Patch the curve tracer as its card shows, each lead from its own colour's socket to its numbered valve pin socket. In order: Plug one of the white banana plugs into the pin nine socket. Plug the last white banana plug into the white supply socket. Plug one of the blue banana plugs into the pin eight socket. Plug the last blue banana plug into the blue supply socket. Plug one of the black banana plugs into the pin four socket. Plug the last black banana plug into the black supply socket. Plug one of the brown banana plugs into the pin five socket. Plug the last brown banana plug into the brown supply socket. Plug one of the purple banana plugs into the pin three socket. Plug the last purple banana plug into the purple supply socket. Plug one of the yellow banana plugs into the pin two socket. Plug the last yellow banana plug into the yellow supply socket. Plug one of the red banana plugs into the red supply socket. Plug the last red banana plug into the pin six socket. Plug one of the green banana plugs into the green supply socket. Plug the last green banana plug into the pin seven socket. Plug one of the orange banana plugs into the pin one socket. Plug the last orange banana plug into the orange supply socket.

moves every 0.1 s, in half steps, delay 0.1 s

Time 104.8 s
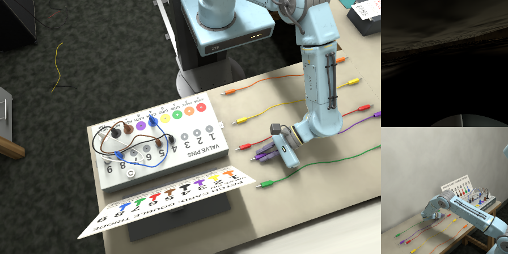C564 R537692319418550471533500406014e559613393

hold
hold
hold
R500482498
R500458500501502494500
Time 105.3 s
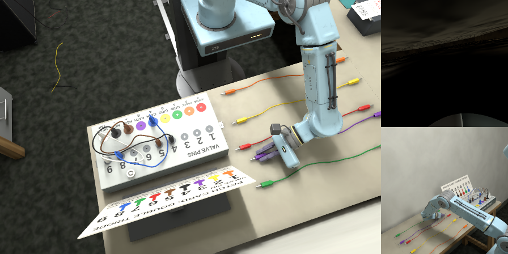C564 R537692319418550471533500406014e559613393

R493428509504512478500
R482412519511522463500e425414512
R469406534518530451500
R460414547523538444500
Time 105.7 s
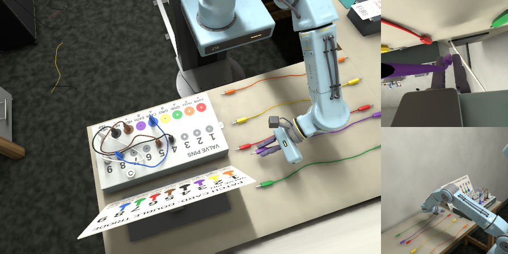C564 R535678321425562479526499403014e551601395

R453420556519544441500
R447424562513546445500
R442426567505548446500
R438428567496552448500
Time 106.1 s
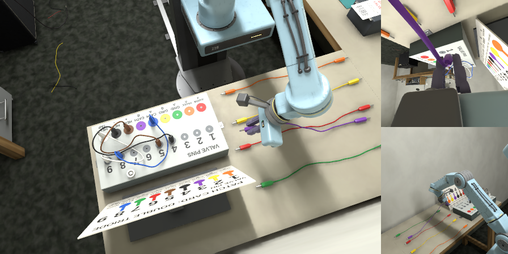C564 R525661332455589507497506400014e529583401

R431436558486554453500
R423446552479554458500
R414462541473556464500
R409476527467556467500
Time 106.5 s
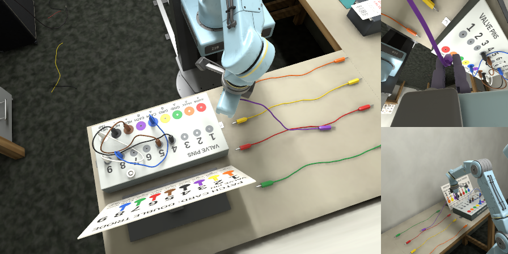C564 R510647346493599508461505408014e509568417

R405494506462556469500
R407512486460554471500
R429536458460546471500
R451552436460540471500
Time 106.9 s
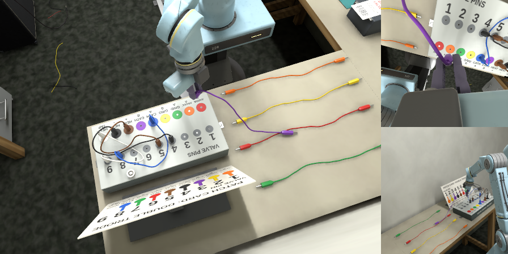C564 R490646348515597479427496432014e498561430

R467574433470530475500
R482588448485518483500
R495582465495510490500
R502564482
